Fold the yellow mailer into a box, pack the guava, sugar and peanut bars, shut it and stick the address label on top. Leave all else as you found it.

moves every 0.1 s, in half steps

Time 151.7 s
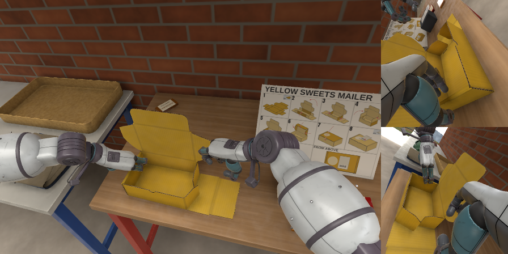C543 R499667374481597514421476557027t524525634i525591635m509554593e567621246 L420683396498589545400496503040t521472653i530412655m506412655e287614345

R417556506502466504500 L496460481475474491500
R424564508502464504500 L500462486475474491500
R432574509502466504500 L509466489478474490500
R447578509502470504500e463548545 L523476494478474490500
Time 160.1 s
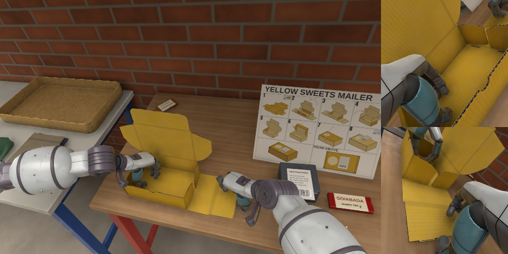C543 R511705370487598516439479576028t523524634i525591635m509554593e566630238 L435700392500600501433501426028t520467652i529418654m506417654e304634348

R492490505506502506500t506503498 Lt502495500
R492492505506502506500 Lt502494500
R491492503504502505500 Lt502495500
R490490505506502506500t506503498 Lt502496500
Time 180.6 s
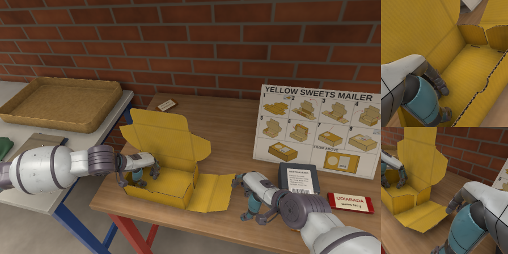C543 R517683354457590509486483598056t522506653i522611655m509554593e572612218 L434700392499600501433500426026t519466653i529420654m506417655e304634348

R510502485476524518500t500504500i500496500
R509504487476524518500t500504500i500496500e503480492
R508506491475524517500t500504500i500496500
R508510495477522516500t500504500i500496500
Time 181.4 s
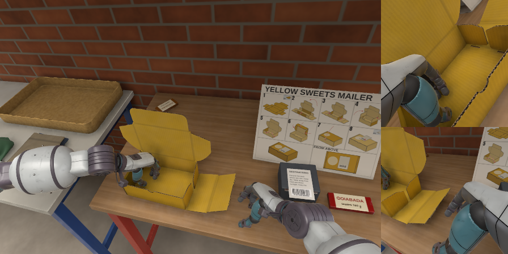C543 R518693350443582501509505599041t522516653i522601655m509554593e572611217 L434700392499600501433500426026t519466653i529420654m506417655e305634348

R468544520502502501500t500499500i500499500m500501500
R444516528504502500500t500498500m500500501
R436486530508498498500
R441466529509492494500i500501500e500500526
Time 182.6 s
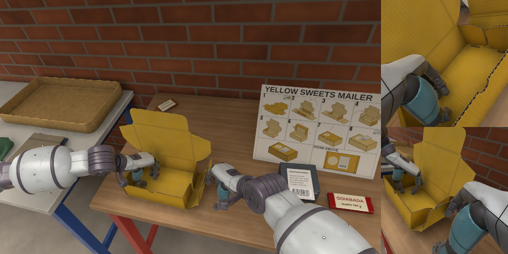C543 R495679360463593504475486596041t522516653i521600655m509554593e571615231 L434700392499600501433500426026t519466653i529420654m506417655e305634348

R482484517516472479500
R482486517515472481500
R482488517515470484500
R484490518517470485500e498498522
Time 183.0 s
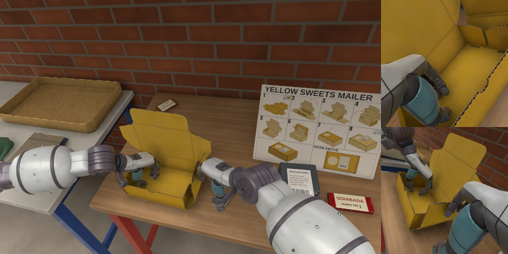C543 R492675362475596508454480587041t522516653i521600655m509554593e570616236 L434700392499600501433500426026t519466653i529420654m506417655e305634348

R484494518517470485500
R484494518517470485500i500500499
R483492520516470486500
R484492521516470486500
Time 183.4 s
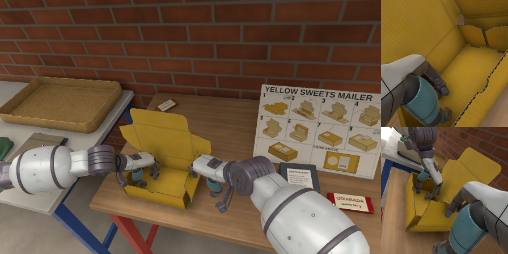C543 R488673366483597517432476570041t522516653i522599654m509554593e570617240 L434700392499600501433500426026t519466653i529420654m506417655e305634348

R481498521516470489500i499501500
R480504520515470491500i499502501
R480506520514472493500
R479504522514472493500
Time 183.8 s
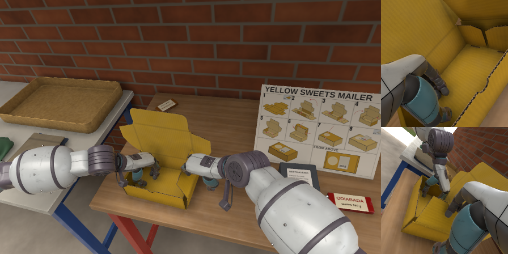C543 R484672369485596525418474551041t522516653i521600655m509554593e568620245 L434700392499600501433500426026t519466653i529420654m506417655e305634348

R475508524512472493500
R471516526509470497500
R469524530507468497500i501501500
R467530529504470500500e475528550
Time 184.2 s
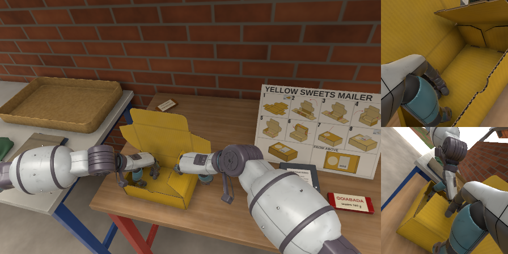C543 R478674374482594529408473530041t522516653i521599655m509554593e564625253 L434700392499600501433500426026t519466653i529420654m506417655e305634348

R467540526502480501500
R468550520501490503500i500503500
R474558514
R482558510t500502500i500499500
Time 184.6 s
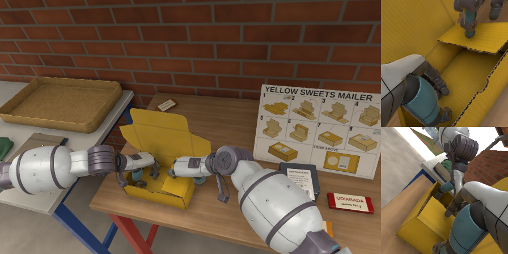C543 R472683377478593528407471523041t522516653i521601654m509554593e560631259 L434700392499600501433500426026t519466653i529420654m506417655e305634348

R490544508497504491500t500505500i500495500
R491528506493506481500
R494514506493506474500t500505500i500495500e501466532
R497514505491506473500t500502500
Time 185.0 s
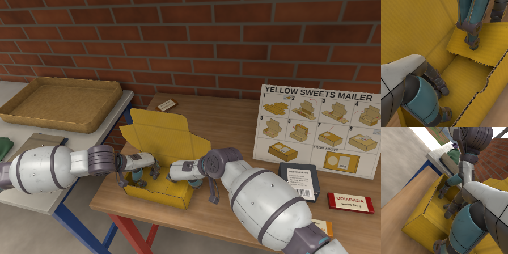C543 R470688377491596525405484527033t522521653i521595655m509554593e559630263 L434700392499600501433500426026t519466653i530420654m506417655e304634348

R498514503491506473500t500509499i501490499m500500497
R498514503490506475500t500504500i501495500m500500496
R500510504494504484500t500504500i500496500
R501506506t500496500i500502500m500500503
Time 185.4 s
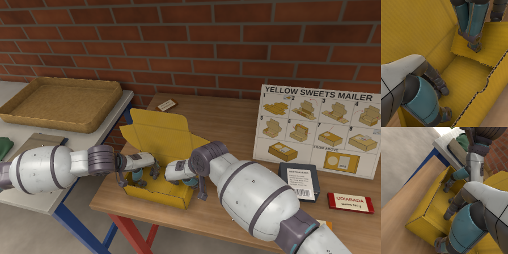C543 R470690377506598521405499531026t521526653i522591655m509554589e558626269 L434700392499600501433500426026t519466653i530420654m506417655e305634348

Rm500500503
Rt500497500m500500503
Ri500501500
R501506506498500499500t500501500i500501500
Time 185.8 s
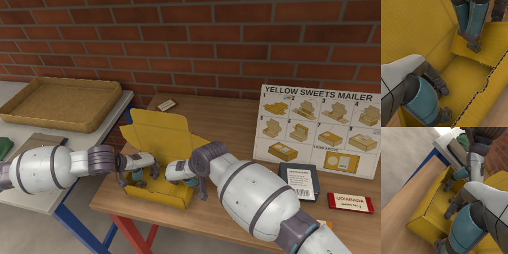C543 R471690376506598521405499531031t521523653i522594654m509554593e558626269 L434700392499600501433500426026t519466653i530420654m506417655e304634348

R502510504498500496500t500502500i500498500
R505512503498500496500t501506500i501494500m500500498
R505514503496502495500m500500497
R507514504497502493500t500504500i501494500m500500497
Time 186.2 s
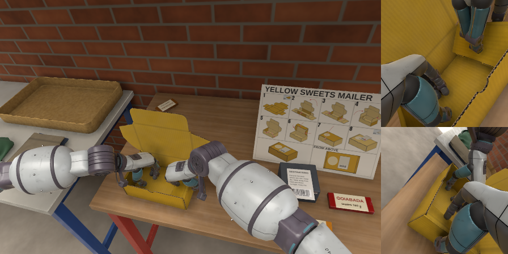C543 R471691376509598519405502531025t522528653i522592655m509554591e557626270 L434700392499600501433500426026t519466653i530420654m506417655e304634348

R507512504497502493500t500503500i501494500m500500497
R507512504497500493500t500503499i501494499
R505510503497500493500t500504499i501494499
R505510503i501494499
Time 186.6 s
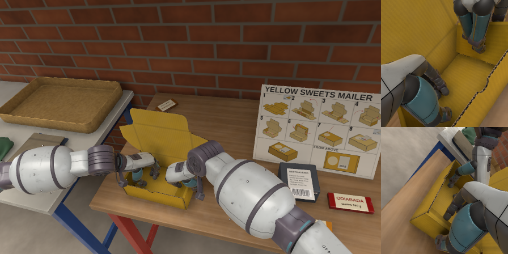C543 R472692376513597518405507532020t522532652i522590654m509554588e557625271 L434700392499600501433500426026t519466653i530420654m506417655e304634348

R505508503499502497500
R505508503
R505506503498500499500i500495499
R508504503
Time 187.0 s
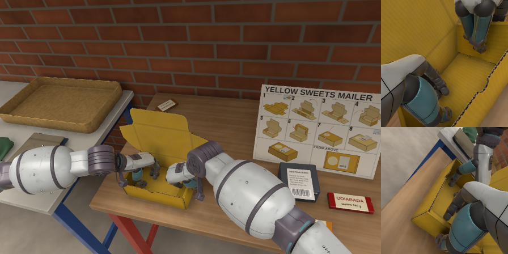C543 R473693376514597518406508532019t522533652i522589654m509554588e557625271 L434700392499600501433500426026t519466653i530420654m506417655e305634348

hold
R508504503
hold
R508504503
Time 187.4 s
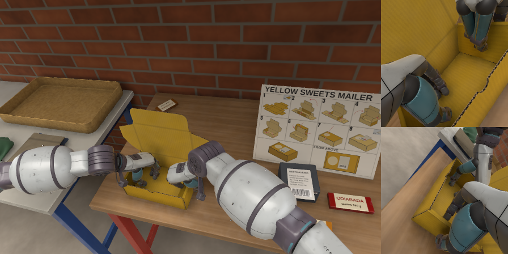C543 R473693375514597518406508532018t522533652i522589654m509554588e557625270 L434700392499600501433500426026t519466653i530420654m506417655e305634348

R508504503
R508504503
hold
R505504503
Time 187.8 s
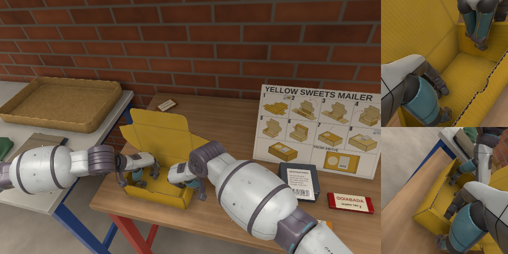C543 R474693375514597518406508532018t522533652i522589654m509554588e557625270 L434700392499600501433500426026t519466653i530420654m506417655e305634348

hold
hold
hold
hold
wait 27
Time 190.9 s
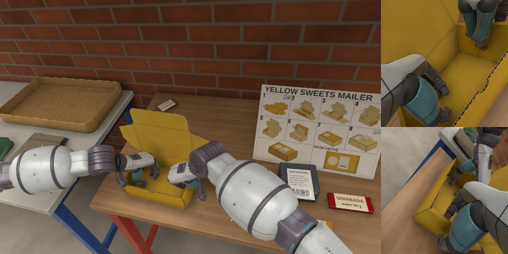C543 R474693375514597518406508532018t522533652i522589654m509554588e557625270 L434700392499600501433500426026t519466653i530420654m506417655e305634348

hold
hold
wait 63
R498504506
R492504509
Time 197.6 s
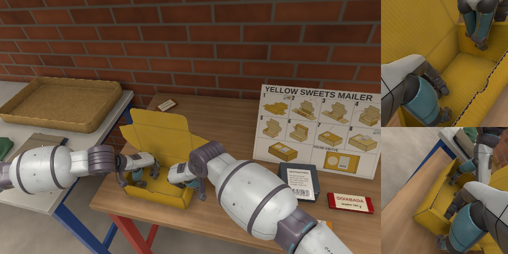C543 R474693375514597518406508532018t522533652i522588654m509554588e557625270 L434700392499600501433500426026t519466653i530420654m506417655e305634348

R489504510
R490504508i500496500
R494504506i500497500
Rt499501500
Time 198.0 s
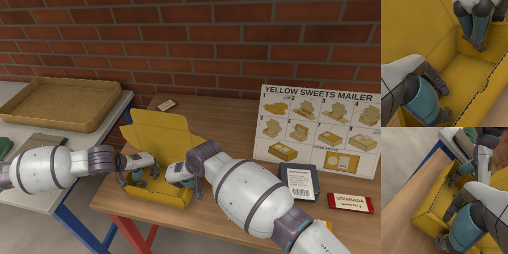C543 R472692376514597518406508532016t522533652i523585654m509554588e556625271 L434700392499600501433500426026t519466653i530420654m506417655e305634348

Rt499502500i500498500
Rt500502500
Rt500502500i500497500
Rt500502500
R502506504i500496499m500500499
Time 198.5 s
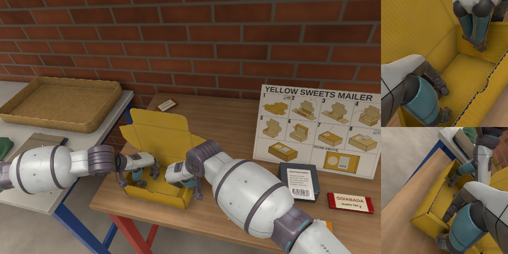C543 R472692376514597518406508532015t522534652i523584654m509554588e556625271 L434700392499600501433500426026t519466653i530420654m506417655e305634348

R504506505t500504500i500495499e503494499
R507506504t501505499i501494499m500500498e503492499
R507506504t501506499i501494499
R508506503t500506499i501493499
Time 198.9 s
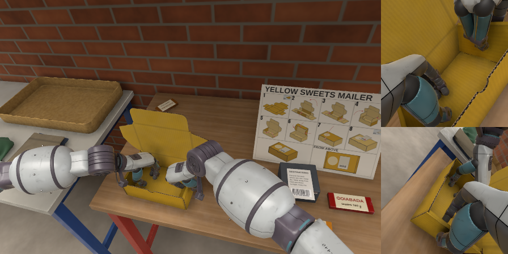C543 R473692376514597518406508532010t522537652i523582654m509554586e557624271 L434700392499600501433500426026t519466653i530420654m506417655e305634348

Rt500506499i501492498m500501499
R506504502t500506499i501491498m500501498
R505504503t500507499i501490498
R507504504t501507498
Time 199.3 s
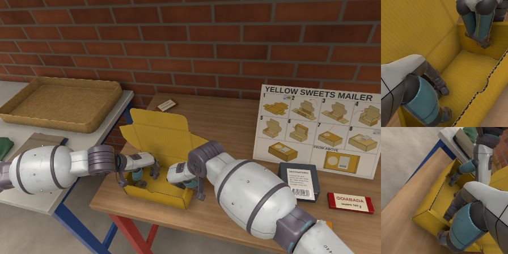C543 R473692375514597518406508532005t522541652i524578654m509555584e557624271 L434700392499600501433500426026t519466653i530420654m506417655e305634348

R507504504t501508498i501490498
Rt501509498i502488497m500500499
R507506504t501509498i502487497
Rt501511497i502485496
R505506503t501512497i502483495
Rt501512496
Rt502513496i503482494
R502504504t502514496i503481494
Rt502515495i503480493m500500499
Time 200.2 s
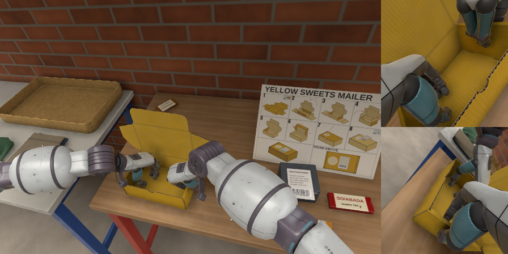C543 R473692375514597518406508532003t522543652i523578654m509555583e557624270 L434700392499600501433500426026t519466653i530420654m506417655e305634348

Rt502517495i504478493
Rt503518494
R504504505500500500500t503519493i504477492m500500499
R507506504502498508500
R511506502505496515500t502521493i504475491
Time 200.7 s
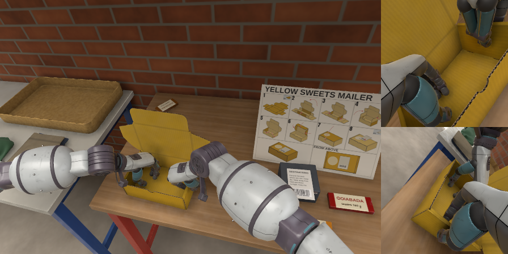C543 R474692375510598519405504531002t522544652i524577654m509555582e558625269 L434700392499600501433500426026t519466653i530420654m506417655e305634348

R512506500506496520500
R511506502505494522500t502521492i504473490m500501499
R511506502506494523500t503521492i504471489m500501498
R511506502506494523500t503523492i505469488
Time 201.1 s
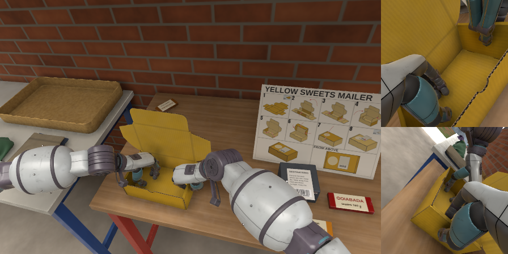C543 R474692375494597524405488528000t522546651i523578655m509556580e559628263 L434700392499600501433500426026t519466653i530420654m506417655e305634348

R511506502506496523500
R509506504506496523500t504522491i506469487m500500499
R508506503508494524500
R507504504508494524500t503522491
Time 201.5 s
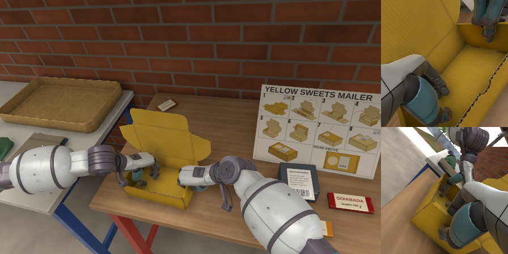C543 R475692375478593529407471523000t523549651i524572654m509556579e559633257 L434700392499600501433500426026t519466653i530420654m506417655e304634348

R507504504
R504504505503498507500i505473488
hold
hold
